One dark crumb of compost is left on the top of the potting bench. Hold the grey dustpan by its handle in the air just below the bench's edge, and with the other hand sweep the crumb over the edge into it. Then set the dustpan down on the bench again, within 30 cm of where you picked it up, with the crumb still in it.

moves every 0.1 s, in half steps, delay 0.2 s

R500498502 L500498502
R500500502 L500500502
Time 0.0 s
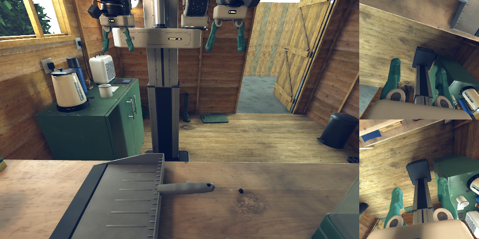C529 R453524402500600500400500502072e442418459 L534519370500600500400500502072e529429439

R500506502e500508498 L500506504e500508498
R498514502e500516498 L500514504e500516498
R498522502e500526500 L498522504e500526500
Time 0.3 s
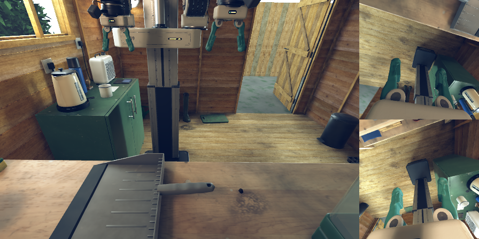C529 R453524402500600500400500502072e442418459 L534519370500600500400500502072e529429439

R500528502e500532500 L498528502e500534498
R500536504e500540500 L500536502e500542498
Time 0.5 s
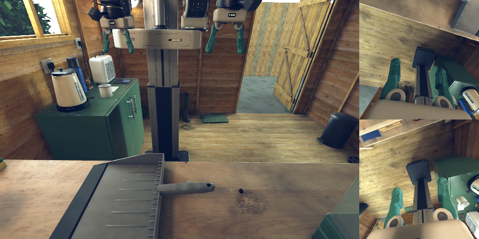C529 R453526402500600500400500502072e442420459 L534521370500600500400500502072e529430439

R500544504e500546498 L500544502e500546498
R500552502e501550494 L500550502e500550496
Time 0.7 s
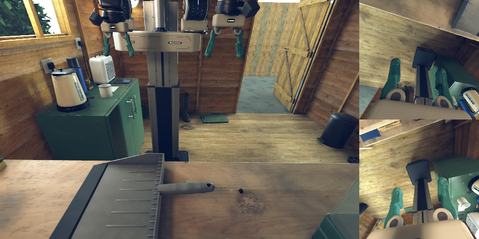C529 R453529402500600500400500502072e442422459 L534524370500600500400500502072e529433439

R500558502e503552490 L498558502e501552494
R498552502e503550494 L500552502e500550496
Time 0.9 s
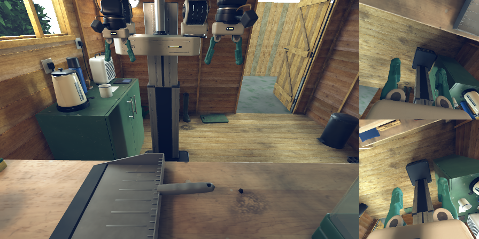C529 R453532402500600500400500502072e442427459 L534528370500600500400500502072e529438439

R498548504e500548496 L500548504e500548498
R500544502e500546498 L500542504e500546500
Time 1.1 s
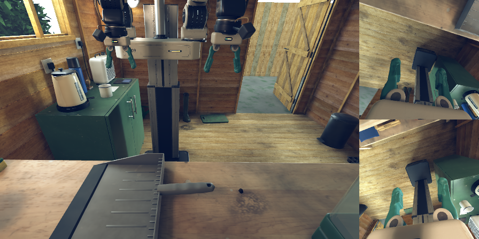C529 R453540402500600500400500502072e442432458 L534535370500600500400500502072e529442439

R500542504e500546500 L500540504e500546500
R500542502e500548500 L500542502e500548498
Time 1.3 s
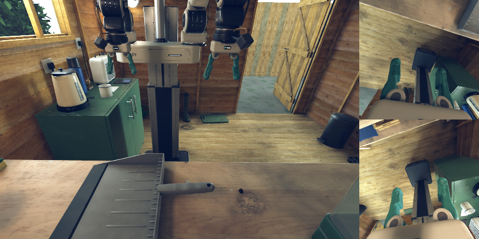C529 R453544402500600500400500502072e442436458 L534540370500600500400500502072e529447438

R500544502e500548500 L500544500e500548498
R500548502e500550496 L498548502e498550498
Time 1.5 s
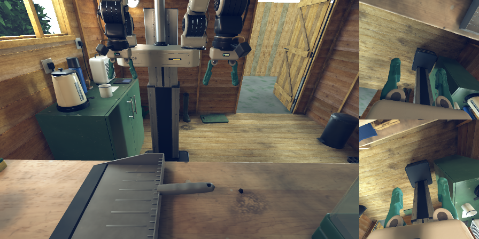C529 R453548402500600500400500502072e443441458 L534544370500600500400500502072e529451439

R500546502e500548498 L498546502e498548498
R498542502e500546500 L500542502e500546500
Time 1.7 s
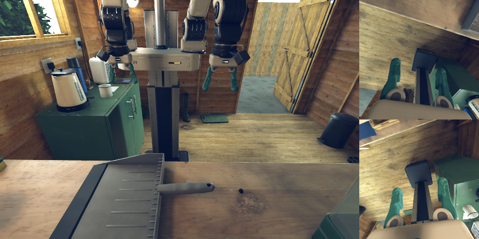C529 R453553402500600500400500502072e442445458 L534548370500600500400500502072e529456438

R498544502e500546498 L500544502e500548498
R500544502e500546498 L500544504e500546498
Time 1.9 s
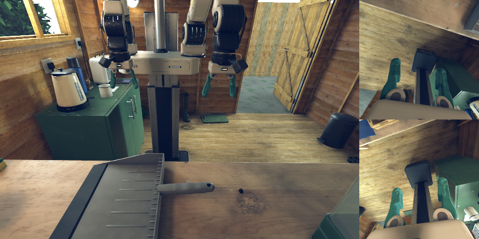C529 R453558402500600500400500502072e442450458 L534553370500600500400500502072e529461438

R500544502e500546498 L498544504e500546498
R500544502e500546500 L500542502e500546500
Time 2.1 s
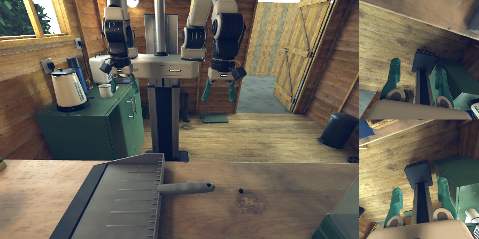C529 R453561402500600500400500502072e442454458 L534556370500600500400500502072e529465438

R500542502e500546500 L500540502e500546500
R500546504e500548498 L500544502e500548498
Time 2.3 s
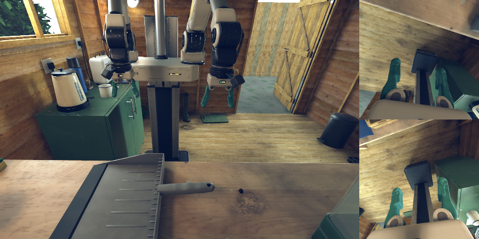C529 R453566402500600500400500502072e442459458 L534562370500600500400500502072e529469438

R500546502e500548498 L498546502e500548498
R500544502e500548500 L500544502e500548498
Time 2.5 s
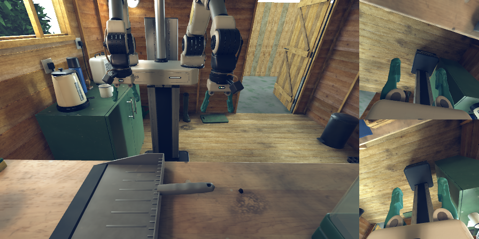C529 R453571402500600500400500502072e442463458 L534566370500600500400500502072e529474438

R500544502e500548500 L500544502e500548498
R498544502e500546500 L500544502e500548500
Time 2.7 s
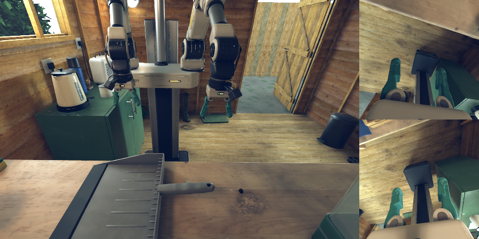C529 R453575402500600500400500502072e442468458 L534571370500600500400500502072e529478438

R498546502e500548498 L500546502e500548498
R500546502e500548498 L500546502e500548498
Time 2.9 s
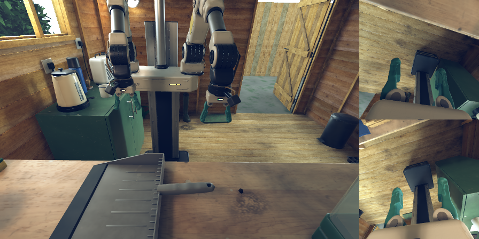C529 R453579402500600500400500502072e442472458 L534574370500600500400500502072e529483439

R500546502e500548498 L500546502e500548498
R500546502e500548498 L498546502e500548498
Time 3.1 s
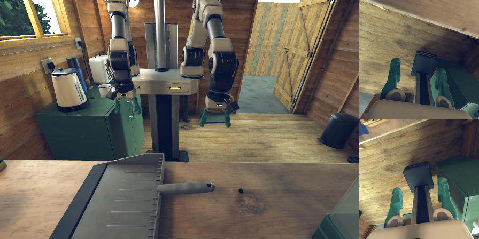C529 R453584402500600500400500502072e442477458 L534580370500600500400500502072e529488438

R500544502e500548498 L498544502e500548500
R500544502e500546498 L500544502e500548500
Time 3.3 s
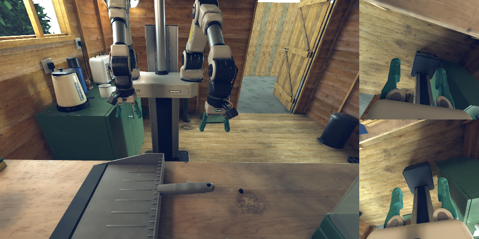C529 R453589402500600500400500502072e442481458 L534584370500600500400500502072e529492438

R500544502e500546500 L500542502e500546500
R500546502e500548498 L500544502e500548498
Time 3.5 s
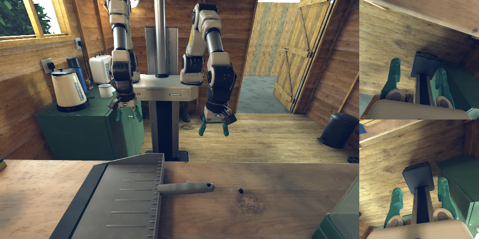C529 R453593402500600500400500502072e442486458 L534589370500600500400500502072e529497438

R500546502e500548498 L500544502e500548500
R498546502e500548498 L500546502e500550498
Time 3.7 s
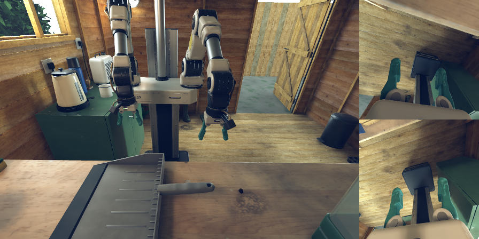C529 R453597402500600500400500502072e442490458 L534592370500600500400500502072e529501438

R498542502e500546500 L500544502e500546500
R500540502e500544502 L498540502e500544500
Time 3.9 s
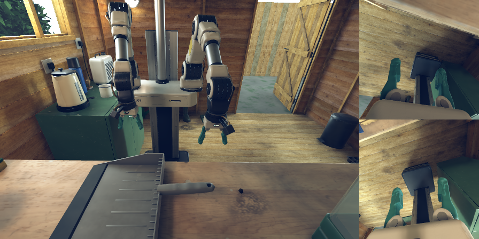C529 R453603402500600500400500502072e442495458 L534598370500600500400500502072e529506438

R500536502e500544504 L500534504e500544502
R500530502e499540506 L500528502e500540504
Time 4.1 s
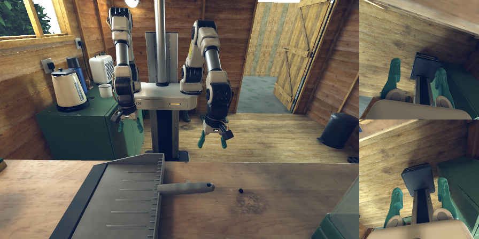C529 R453607402500600500400500502072e442499458 L534602370500600500400500502072e529510438

R500520502e500528504 L500520502e500528502
R500512502e500516500 L500512502e500516498
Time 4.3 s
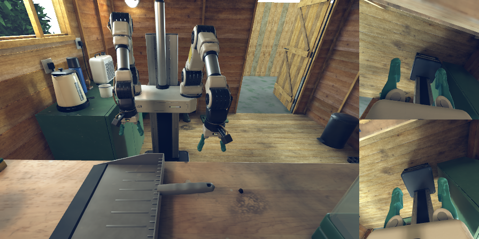C529 R453610402500600500400500502072e442504458 L534605370500600500400500502072e529514439

hold
hold
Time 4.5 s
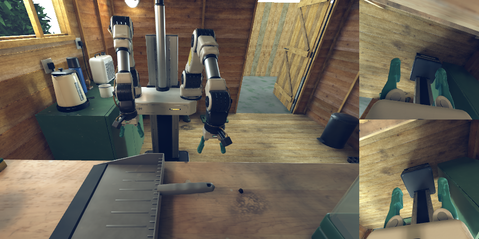C529 R453612402500600500400500502072e442507459 L534608370500600500400500502072e529517439

hold
R507494495497506496500 L500496498498500500500
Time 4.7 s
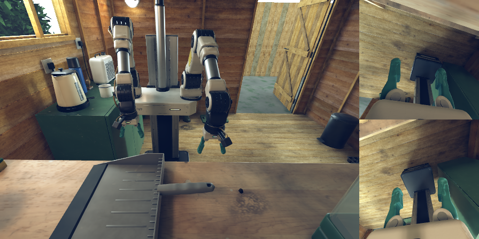C529 R453613402500600500400500502072e442507459 L534608370500600500400500502072e529518439

R516490486491512493500 L503492494494498499500
R527484475487520488500 L505486491492496499500
R534480470484526484496 L507484489490496499500
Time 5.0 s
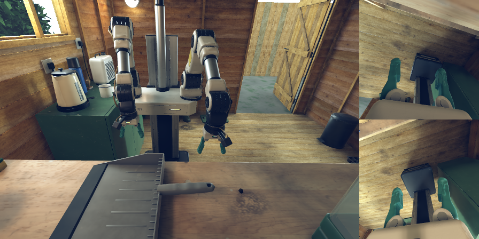C529 R453612402501600500400501503072e442507459 L534608370500600500400500502072e529518439

R539476464482528482500 L510480483488496499500
R539476462480530481494 L510478481486494498500
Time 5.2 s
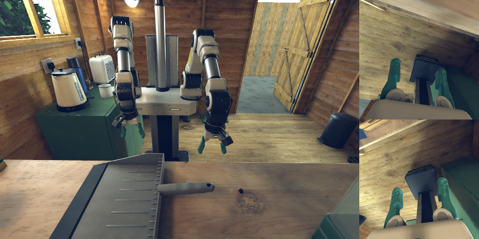C529 R455612400503600497400503507072e442507460 L535607369500600498400500501072e529517440

R541474461480530481500 L513474479486494498500
R541474461478530479496 L513472477484494500500
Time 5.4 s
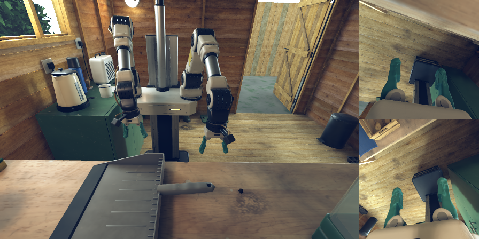C529 R459609396509599489402511518072e442507460 L536605367501600494400501499072e529517440

R541474463478530479500 L515470476482494500500
R539474462478530479500 L515470474482492500500
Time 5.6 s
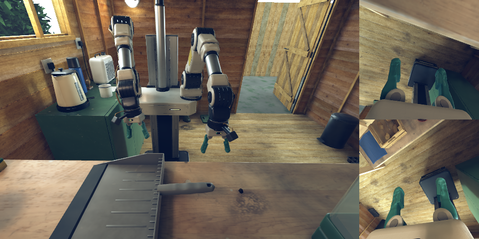C529 R463607392513597482405518527066e442506461 L537603365501599489400501497072e529516441

R539472462480530479500 L515470474482492500500
R541472461480530479496 L516470472482494500500
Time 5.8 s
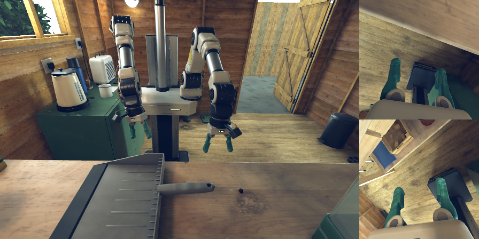C529 R467604388518595473410527535065e442506462 L538600363501599484400501495072e529515442

R539474460478528479500 L517470474482494500500
R541474461478528479500 L518470472482494500500
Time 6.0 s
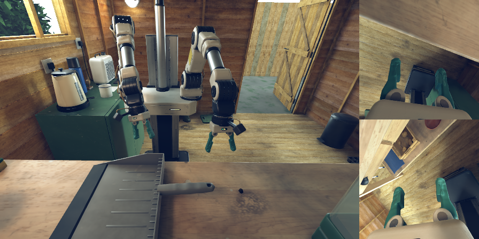C529 R471602384521591465416535542065e443506462 L540597360502598478400500492072e530515443

R539472460478528479500 L518470472482496500500
R541472463478528479497 L518470470482496498500
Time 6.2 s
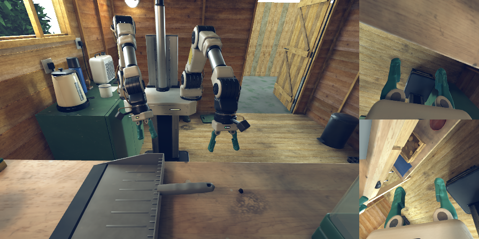C529 R475599380523588457423543547061e444506462 L541595357503596472400500491072e530515444

R539472460476528479500 L520470468482496498500
R539472460476528479500 L520472466482496500500
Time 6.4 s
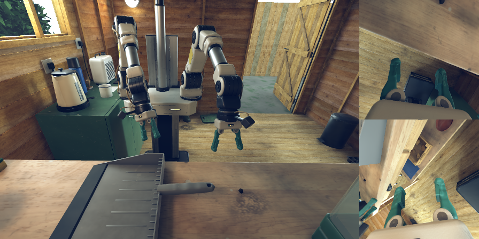C529 R478598377524584451429549550061e445507462 L543593355503595468401499489072e530514444

R539470460476528479500 L522472464480498500500
R539472462476526479497 L522472464480500500500
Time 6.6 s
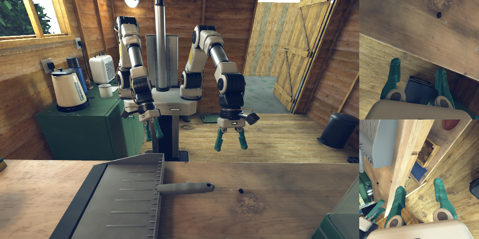C529 R483594372525577441440560553058e448507462 L545589351504592462401499487072e531514444

R539470460476526479500 L523472462480500498500
R539470460476526479500 L523474460482500498500
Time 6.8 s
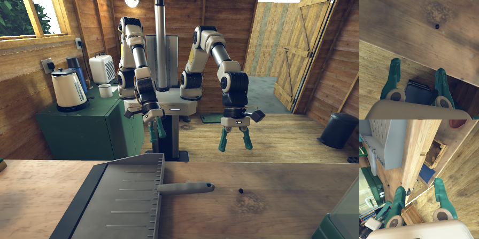C529 R486592368524571433449568553058e452508462 L547587347504590456401498487072e532515444

R539468460474526479500 L523476458482502498500
R539468460472524479496 L525476459482502498500
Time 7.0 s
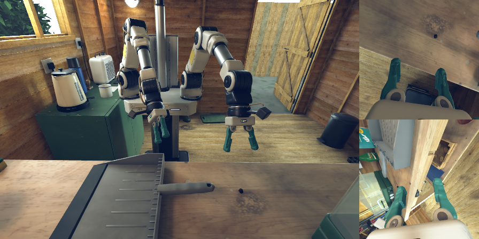C529 R490589364523564426459575552055e457510462 L550584344505587450401498487072e533515443

R539468460472524479500 L527476459480502498500
R539470460472524479500 L525476459482504498500
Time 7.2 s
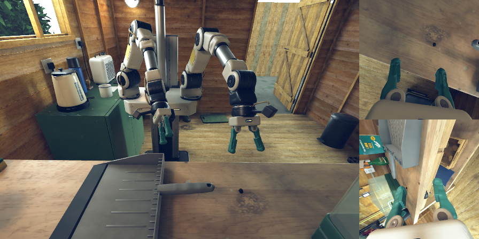C529 R494586360520556420469581549055e463512463 L552582339505584446401498487072e534517442

R541468461472524479500 L525478459482504496500
R539470460472522479496 L525478459482504496500
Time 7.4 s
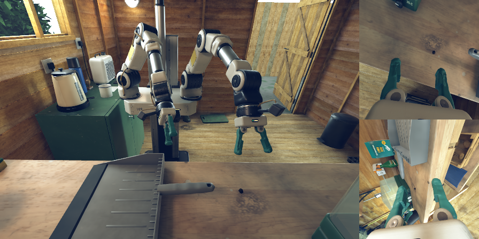C529 R498583356517547414479587544051e468515463 L555580335505580441401498488072e536518440

R538472454470520480500 L523480460482502496500
R533478446470520480500 L523480462484502498500
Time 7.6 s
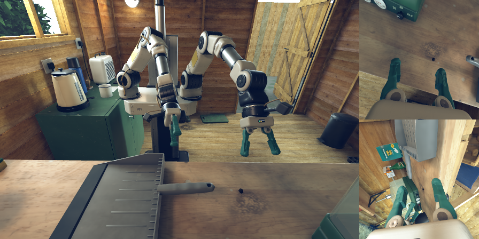C529 R502581352513538409489592537051e475519463 L558578331505577436401498490072e537520439

R525494428472518482500 L520480466486502496500
R513514413476516485500e534598436 L518482470486504496500
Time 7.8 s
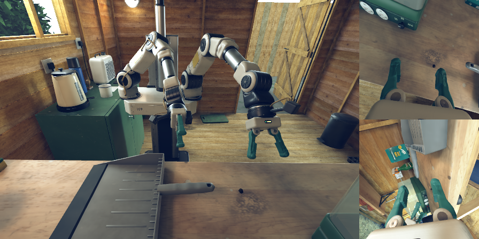C529 R506578348509529405498596529047e480524462 L560576327505573432400499491072e539522437

R495534407485510490500e515598425 L513486475488502497500
R484544415493504495500 L512488481490502499500
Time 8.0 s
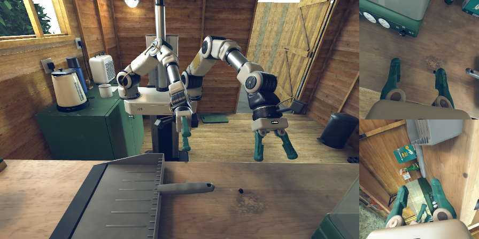C529 R509576341504519402505598520047e484532459 L563575323505570429400499492072e541524435

R480542435 L508490487494502499500
R481530457 L505488493494502499500
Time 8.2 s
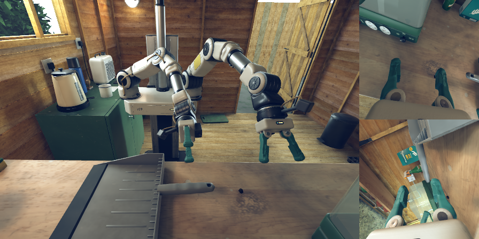C529 R510579332501513401510599513047e486541452 L564573320505567426400500493072e542526434

R489516478 L502494496
hold
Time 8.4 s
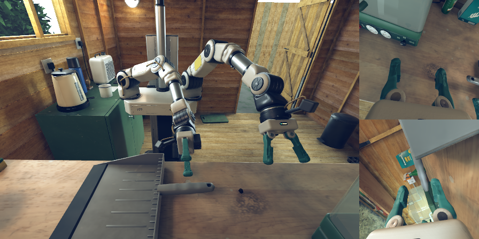C529 R508584325500512401511599512047e485548446 L565573319505565424400500493072e543527434

hold
R496498502 L498496504
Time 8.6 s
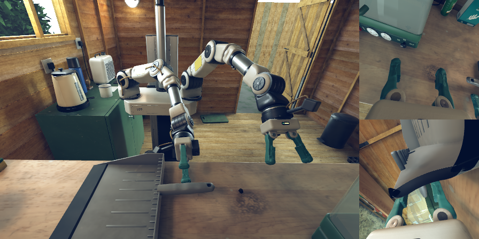C529 R507586322500512401511599512047e484550443 L566572318505564423400500494072e543528433

hold
hold
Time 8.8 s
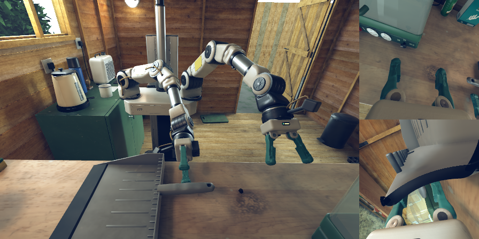C529 R507586322501512401511599512047e484550443 L566572318505564423400500494072e543528433

hold
R496496503 L496496503
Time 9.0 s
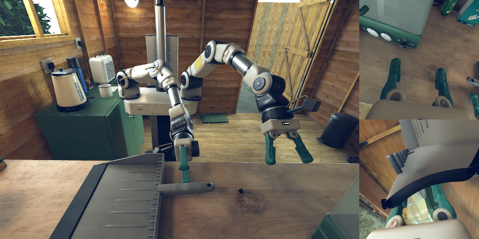C529 R507586321501512401510599512047e484550443 L566572318505564423400500494072e543528433

hold
hold
L498496504
